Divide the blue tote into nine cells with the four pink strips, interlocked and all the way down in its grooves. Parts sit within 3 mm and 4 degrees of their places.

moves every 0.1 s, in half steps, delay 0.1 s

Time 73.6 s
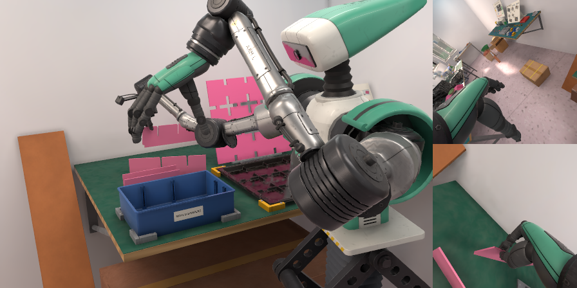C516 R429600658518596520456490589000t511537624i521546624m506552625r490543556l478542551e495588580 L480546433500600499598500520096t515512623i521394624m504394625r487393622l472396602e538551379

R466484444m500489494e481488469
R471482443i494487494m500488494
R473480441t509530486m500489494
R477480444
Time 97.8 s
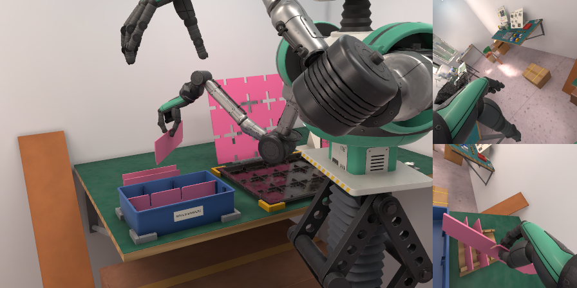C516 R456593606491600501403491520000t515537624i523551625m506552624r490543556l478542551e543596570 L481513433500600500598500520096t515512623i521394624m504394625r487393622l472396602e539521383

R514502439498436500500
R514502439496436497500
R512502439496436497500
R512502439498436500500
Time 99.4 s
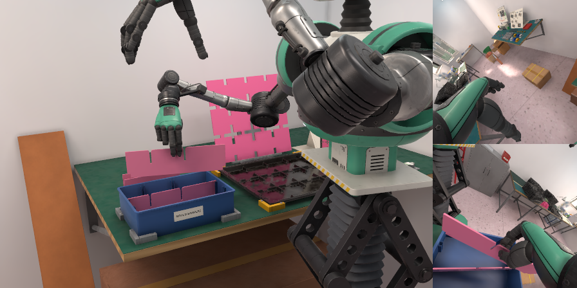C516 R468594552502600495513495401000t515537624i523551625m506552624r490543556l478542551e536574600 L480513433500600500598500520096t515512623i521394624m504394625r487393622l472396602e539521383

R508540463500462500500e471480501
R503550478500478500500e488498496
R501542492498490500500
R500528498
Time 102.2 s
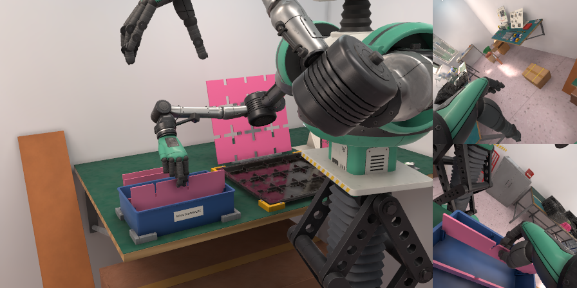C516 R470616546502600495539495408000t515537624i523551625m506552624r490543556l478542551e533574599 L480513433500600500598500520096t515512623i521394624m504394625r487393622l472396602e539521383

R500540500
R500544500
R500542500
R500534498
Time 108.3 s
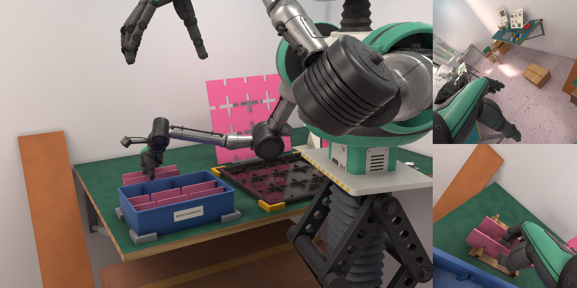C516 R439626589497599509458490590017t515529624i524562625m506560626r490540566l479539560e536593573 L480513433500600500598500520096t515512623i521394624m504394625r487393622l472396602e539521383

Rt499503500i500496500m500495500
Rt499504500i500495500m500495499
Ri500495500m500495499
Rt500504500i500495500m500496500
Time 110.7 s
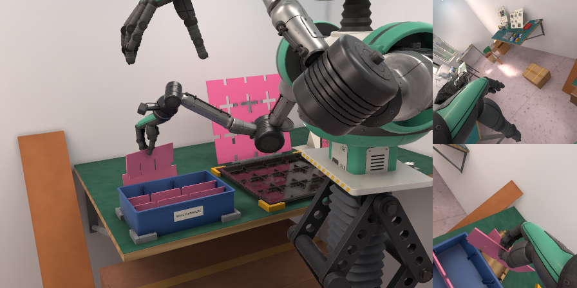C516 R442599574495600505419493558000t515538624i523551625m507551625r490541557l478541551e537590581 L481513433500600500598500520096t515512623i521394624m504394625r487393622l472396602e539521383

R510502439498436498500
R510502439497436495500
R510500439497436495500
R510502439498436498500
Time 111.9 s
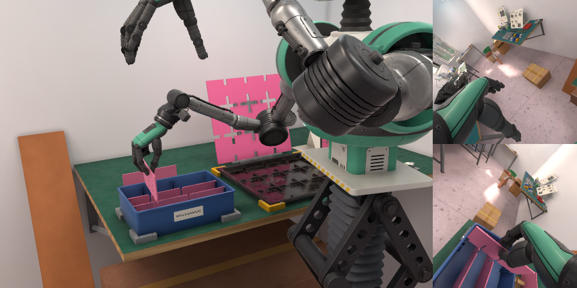C516 R447605544498600500409498458000t515538624i523552625m506551625r490543556l478542551e541587588 L480513433500600500598500520096t515512623i521394624m504394625r487393622l472396602e539521383

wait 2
R500500500
R500500500500496502500
R502500500499492504500
R504500501499490504500t500512496i499495499
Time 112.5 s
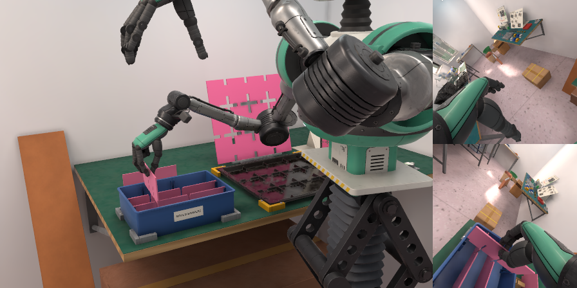C516 R447605544497600500410497456000t515538624i523552625m506551625r490543556l478542551e541587589 L480513433500600500598500520096t515512623i521394624m504394625r487393622l472396602e539521383

R506502501501490504500
R506502503501490504500
R504500501500492502500
hold
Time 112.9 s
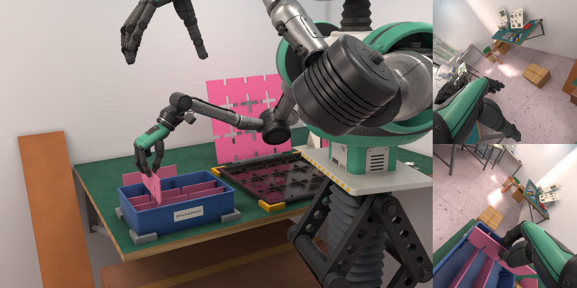C516 R448606545494600500414495449000t515538624i524552625m506551625r490543556l478542551e543586590 L480513433500600500598500520096t515512623i521394624m504394625r487393622l472396602e539521383

R500500500500498500500
hold
hold
hold
R500500500500500502500
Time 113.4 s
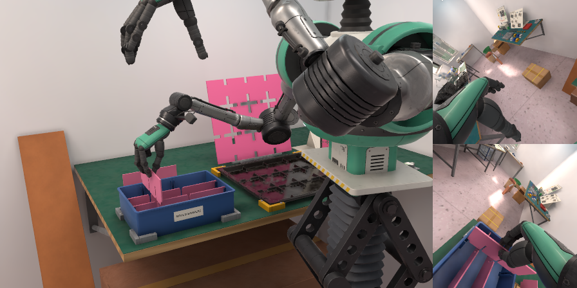C516 R448606545494600500415495448000t515538624i524552625m506551625r490543556l478542551e543586591 L480513433500600500598500520096t515512623i521394624m504394625r487393622l472396602e539521383

R500502500
R502504500500498502500
R502504500500498502500
R502506500
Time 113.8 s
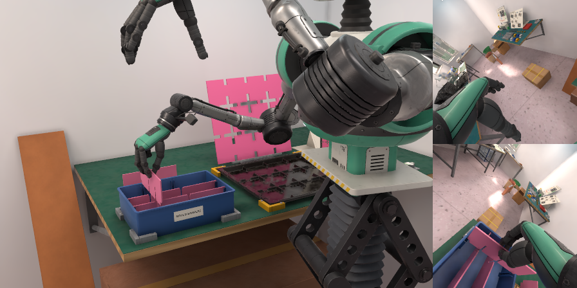C516 R449606545492600500415494447000t515538624i524552625m506551625r490543556l478542551e544586591 L480513433500600500598500520096t515512623i521394624m504394625r487393622l472396602e539521383

R500510498502500502500t499512496m499494497
R500512498
R502512498502500500500
R502512498
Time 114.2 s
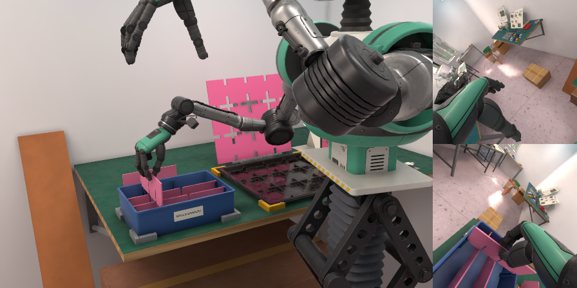C516 R449608544491600501415493447000t515538624i523552625m506551625r490543556l478542551e545587590 L480513433500600500598500520096t515512623i521394624m504394625r487393622l472396602e539521383

R500510498
R500510500496500499500
R500512502494500497500
R499512504494500497500
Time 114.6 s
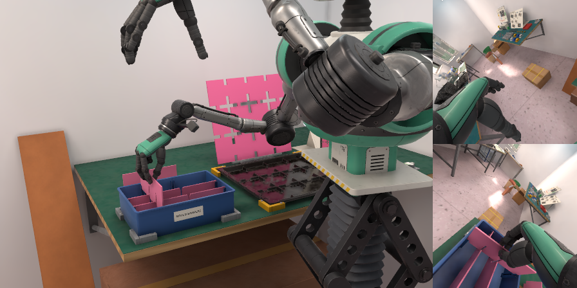C516 R449611544492600499415493447000t515538624i523552625m506551625r490543556l478542551e546587590 L480513433500600500598500520096t515512623i521394624m504394625r487393622l472396602e539521383

R497508506494500497500
hold
hold
R500500500
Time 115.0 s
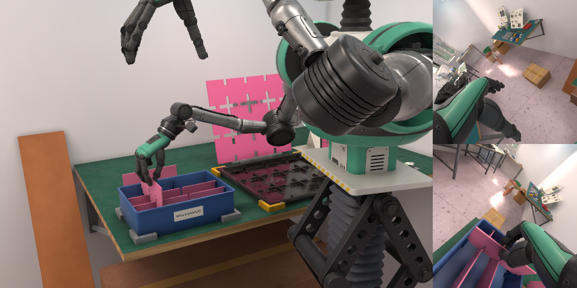C516 R448612545494600496415493447000t515538624i524552625m506551625r490543556l478542551e546587590 L480513433500600500598500520096t515512623i521394624m504394625r487393622l472396602e539521383

hold
R500502500
R500508498
R502516498
R502520500
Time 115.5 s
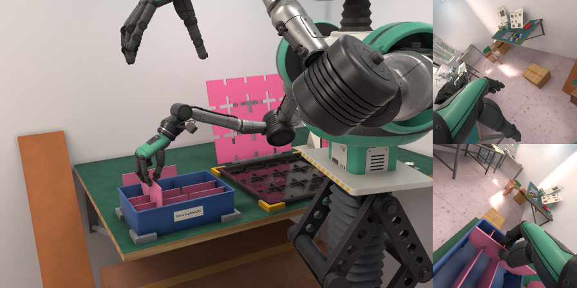C516 R448613545494600497415493447000t515538624i524552625m506551625r490543556l478542551e547587590 L480513433500600500598500520096t515512623i521394624m504394625r487393622l472396602e539521383

R500524500
R500524500
R500522500
R500524500
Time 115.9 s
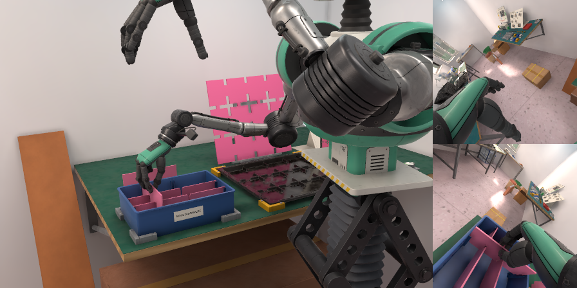C516 R448618545494600497415493447000t515538624i524552625m506551625r490543556l478542551e548588589 L480513433500600500598500520096t515512623i521394624m504394625r487393622l472396602e539521383

R500528500
R502530500
R502528500
R500524500
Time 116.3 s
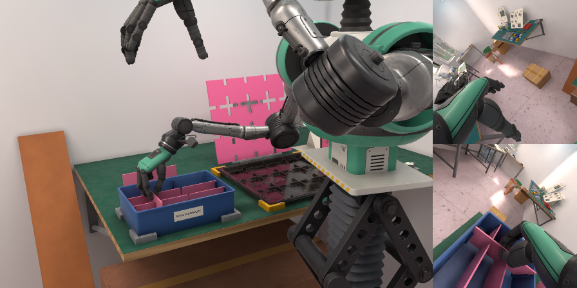C516 R448624545494600497415493447000t515538624i524552625m506551625r490543556l478542551e549589588 L480513433500600500598500520096t515512623i521394624m504394625r487393622l472396602e539521383

R500516500
R500510500
R500510500
R500510500 L498500500
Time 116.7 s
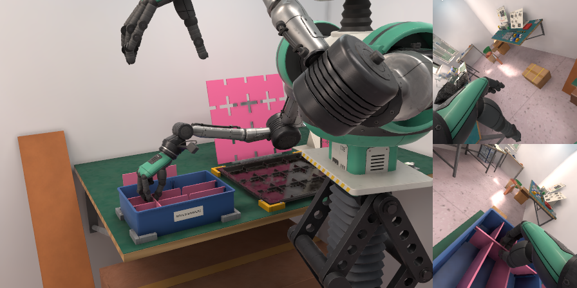C516 R448627545493600496415492447000t515538624i523552625m506551625r490543556l478542551e550590588 L481513433500600500598500520096t515512623i521394624m504394625r487393622l472396602e539521383

Rt499512496m500495498
hold
hold
R502504500500500500500t499506498i500497499m500497499
R502498500t501500500i500499500m499500500
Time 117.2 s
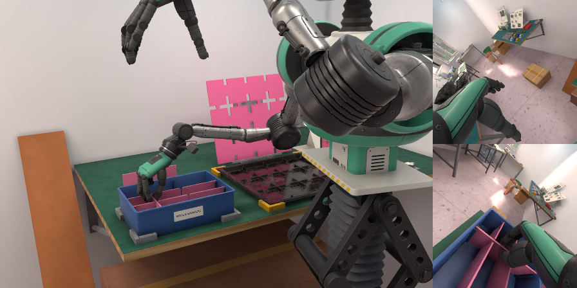C516 R448627545493600496415492447000t514538624i524552625m506551625r490543556l478542551e550590587 L481513433500600500598500520096t515512623i521394624m504394625r487393622l472396602e539521383

R500496500t500499500i500501500m500501500
R500494500t500499500i499502500m500502500
R500486500t499498500i500503500m500502500
R500476500t500498500i500503500m500503500
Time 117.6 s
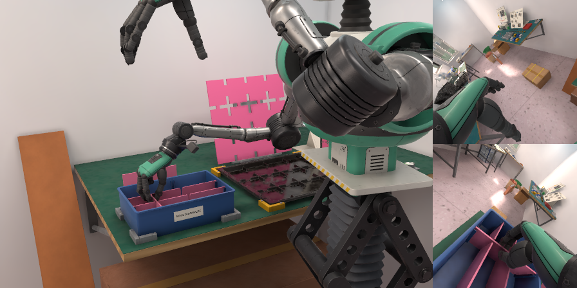C516 R449627544493600496415492447003t515536624i523554626m506553625r490543556l478542551e550590588 L480513433500600500598500520096t515512623i521394624m504394625r487393622l472396602e539521383

R499458504500502500500t500492500i500510500m500511500r500500503l500499503
R498446512500510500500t500487500i500515500m500516500r500499504
R495448534500528500500m500514500r500498507l501498506
R491458555500546498500t500494500l500499504
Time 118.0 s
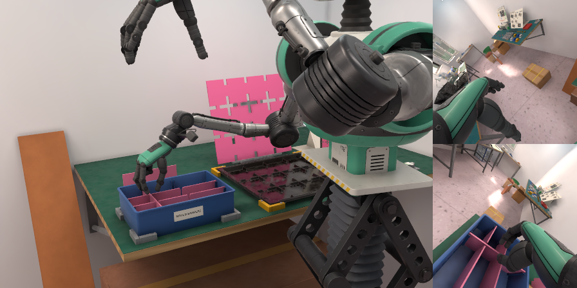C516 R448617546493600497412492452024t515526624i524566626m506566625r490542559l478541553e549588589 L480513433500600500598500520096t515512623i521394624m504394625r487393622l472396602e539521383

R491476567500556498500r500500504l500500503
R491490571503560496500m501501500r500500502l500500502
R490496573503562496500r500500502
R490496573500562498500
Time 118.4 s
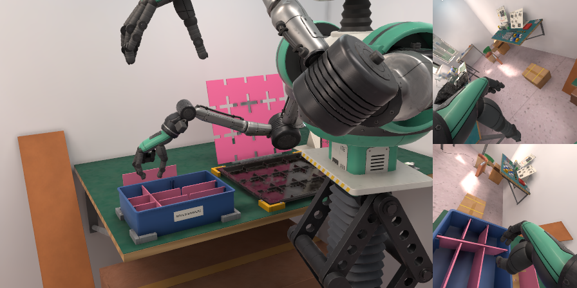C516 R446612561494600500401494492033t515523624i524570626m506571625r490541564l478540558e551590588 L481513433500600500598500520096t515512623i521394624m504394625r487393622l472396602e539521383

R490498573500562498500l501500501
R490498573501562496500r500500501
R490498573501562496500
R490498573500560498500l500500501
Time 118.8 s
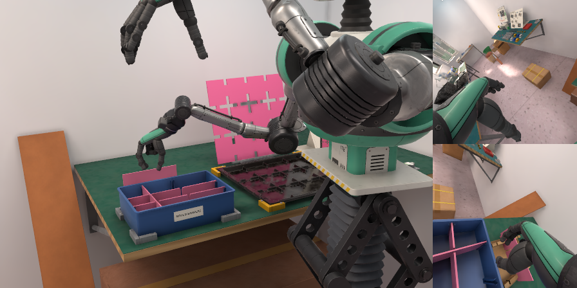C516 R444612577496600501407496537033t515523624i524570626m507571625r490541566l479540559e549592583 L480513433500600500598500520096t515512623i521394624m504394625r487393622l472396602e539521383

R488498573500560498500
R489498571501560496500
R491500567501558496500
R492502564500554498500
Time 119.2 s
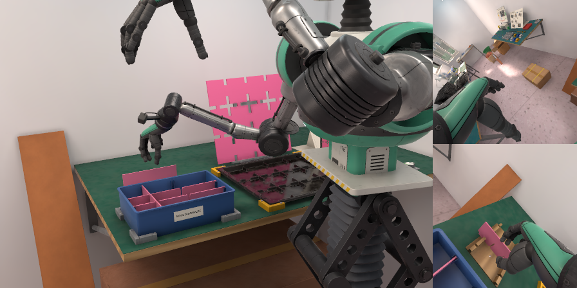C516 R442611593498600502432498573033t515523624i524570626m507571625r490541566l478539560e541592579 L480513433500600500598500520096t515512623i521394624m504394625r487393622l472396602e539521383

R492514551500544498500
R494526538500532498500
R498528522502518500500
R501522508502508500500
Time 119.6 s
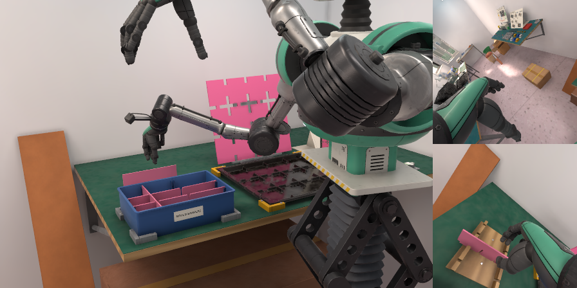C516 R440615603500600501456499590033t515523624i524570626m507571625r490541566l478539560e534590576 L480513433500600500598500520096t515512623i521394624m504394625r487393622l472396602e539521383

R500512502
hold
R500500500
hold
R500502500t500502500i500496500m500497500
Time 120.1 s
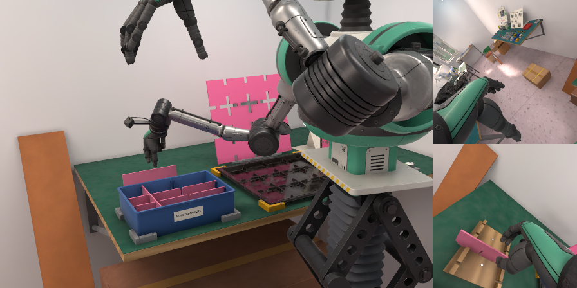C516 R440617604500600502458498591033t515523624i524570626m507571625r490541566l478539560e534591576 L480513433500600500598500520096t515512623i521394624m504394625r487393622l472396602e539521383

R498508500500500502500t500505500i500494500m500495500
R494516497i500494500m500495500
R496522497t500504500i500494500m500495500
R499526496t500504500i500494500m500495500
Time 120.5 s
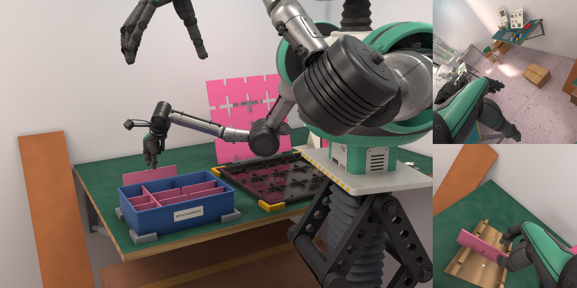C516 R439620603499600502458498591023t515527624i524565626m507566625r490541566l478539560e534591575 L480513433500600500598500520096t515512623i521394624m504394625r487393622l472396602e539521383

R503528496t500504500i500494500m500495500
R502524498t500504500i500493500m500495500
R500516500t500504500i500493500m500494500
R500510500t500504500i500493499m500494500
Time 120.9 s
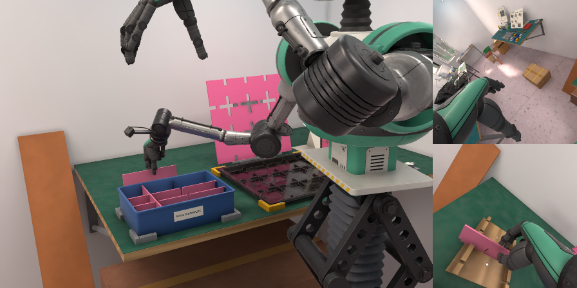C516 R440625603499600502458498591012t515531624i524557626m507560626r490541566l478539560e535592574 L480513433500600500598500520096t515512623i521394624m504394625r487393622l472396602e539521383

Rt500504500i500494499m500494500
Rt500504500m500494499
Rt500504500m500495500
Rt500503499m499499499
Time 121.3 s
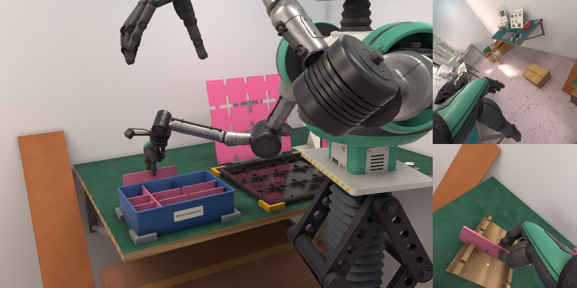C516 R439626603499600502458498591002t515535625i524551626m507552625r490541566l478539560e535592574 L480513433500600500598500520096t515512623i521394624m504394625r487393622l472396602e539521383

Rt501508497i498496498m499497498r500500498l501500498
Rt501513495i498494497m499495496r500500497
Rt502513495i498493497l501500497
Rm500494497r500500497
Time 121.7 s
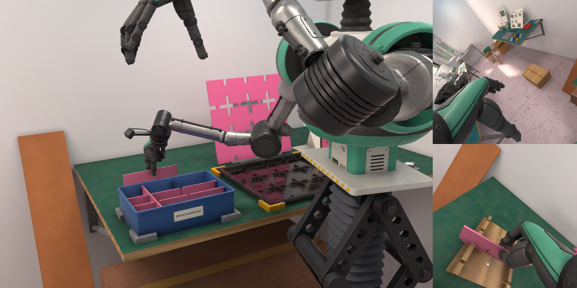C516 R440626603499600502458498591000t515537624i523551625m506552624r490541564l479540558e535592574 L480513433500600500598500520096t515512623i521394624m504394625r487393622l472396602e539521383

Rr500500497l500500498
Rt501512496l500500498
Rr500500497l500500498
hold
R500498500r500501497l500501498
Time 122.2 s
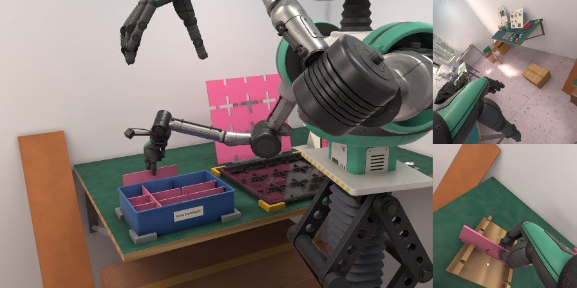C516 R440626603499600502458498591000t515537624i524550625m507551624r490540560l479540555e535592574 L480513433500600500598500520096t515512623i521394624m504394625r487393622l472396602e539521383

R500486500
R500470500
R500452500m499495498r500501498l500501498
R500434498500498500500
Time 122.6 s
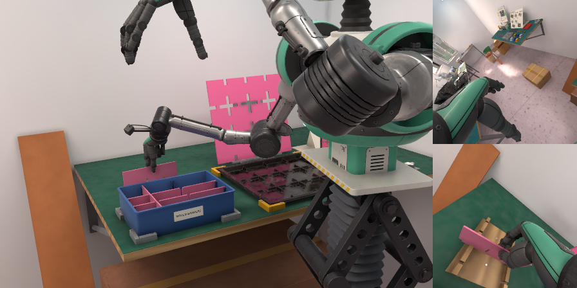C516 R440622603499600502458498591000t515537624i524550625m507551624r490541558l478541553e535592574 L480513433500600500598500520096t515512623i521394624m504394625r487393622l472396602e539521383

R498414498500496500500
R497406493500490500500r499501499
R491426480500470500500
R483452467500448500500e504490525
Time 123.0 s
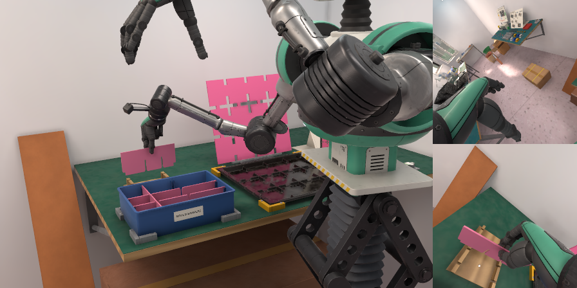C516 R439604602498600502452497588000t515537624i524550625m506552625r490542556l478541551e531589576 L480513433500600500598500520096t515512623i521394624m504394625r487393622l472396602e539521383

R480476462500438500500
R480488462498436500500
R480496460498436502500
R480498458498436502500
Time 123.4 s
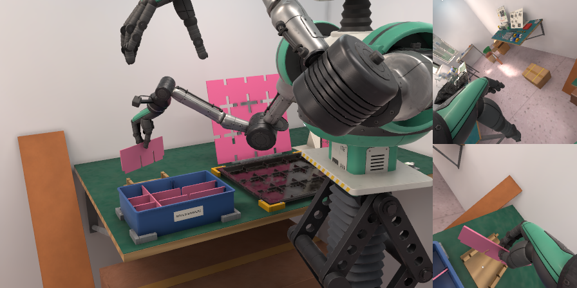C516 R435599593498600501418498558000t515537624i524550625m506552625r490543556l478541551e533588581 L480513433500600500598500520096t515512623i521394624m504394625r487393622l472396602e539521383

R480500460498436502500
R480500460498434502500
R480500460498434502500
R480500460498436502500
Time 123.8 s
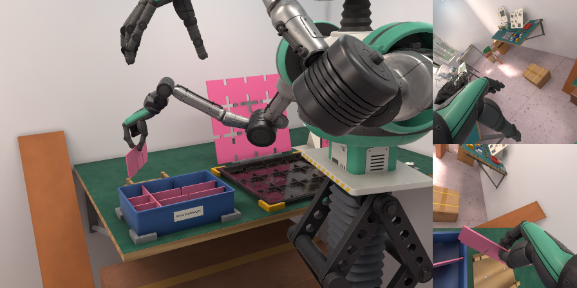C516 R431599584498600500401498513000t515537624i524550625m506552625r490543556l478541551e533586585 L480513433500600500598500520096t515512623i521394624m504394625r487393622l472396602e539521383

R480500460498436502500
R480500458498436502500
R480500458498436502500
R483502457498436500500
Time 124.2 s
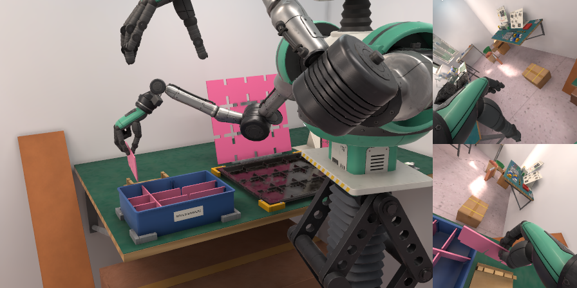C516 R426599576498600499406497466000t515537624i524550625m506552625r490543556l478541551e528582587 L480513433500600500598500520096t515512623i521394624m504394625r487393622l472396602e539521383

R485500457498436500500
R487500457498436502500
R493500456498436502500
R499500455498436500500
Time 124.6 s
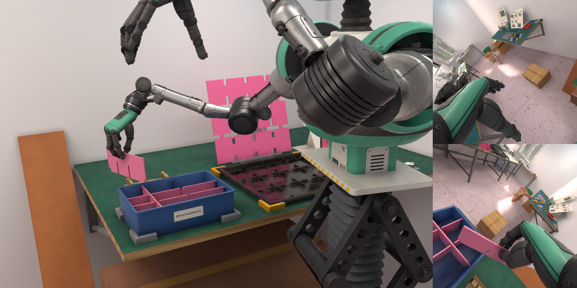C516 R423599566499600498433497426000t515537624i524550625m506552625r490543556l478541551e519576586 L480513433500600500598500520096t515512623i521394624m504394625r487393622l472396602e539521383

R509498457500436500500
R519498460500436500500
R530498466498436500500
R536498475498438500500
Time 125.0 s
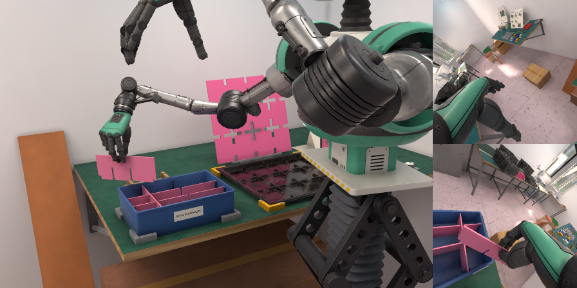C516 R426599557500600497475497403000t515537624i524550625m506552625r490543556l478541551e510569581 L480513433500600500598500520096t515512623i521394624m504394625r487393622l472396602e539521383

R541500484498438500500
R542500491500436500500
R543498495500436500500e489476508
R545498497500436498500e491468521
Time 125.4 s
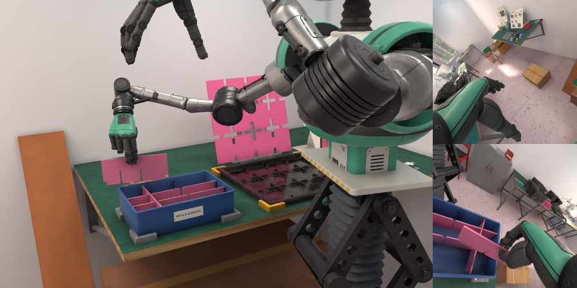C516 R435599554501600497522497402000t515537624i524550625m506552625r490543556l478541551e506566579 L480513433500600500598500520096t515512623i521394624m504394625r487393622l472396602e539521383

R544500503500438498500e492466523
R546500505498438498500e495468521
R546498505500436498500e497466522
R544500505500436500500e496460526
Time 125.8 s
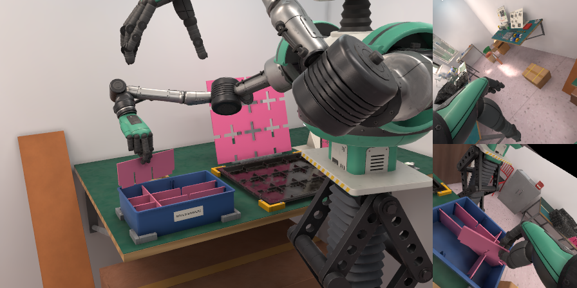C516 R445599554502600498564497423000t515537624i524550625m506552625r490543556l478541551e505560584 L480513433500600500598500520096t515512623i521394624m504394625r487393622l472396602e539521383

R544500505500436498500e494452525
R546500505500438498500e496450526
R546500505500438498500e500452524
R548500504500436498500e499454520
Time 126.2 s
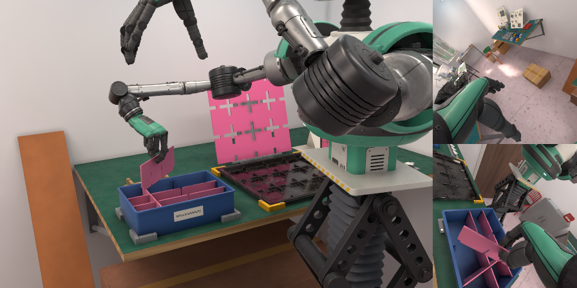C516 R454599555503600499592497462000t515537624i524550625m506552625r490543556l478541551e504550589 L480513433500600500598500520096t515512623i521394624m504394625r487393622l472396602e539521383

R546500503500436498500e499458516
R546500503500438500500e503464517
R544504505500440500500e507470517
R540506504500444498500e506476513
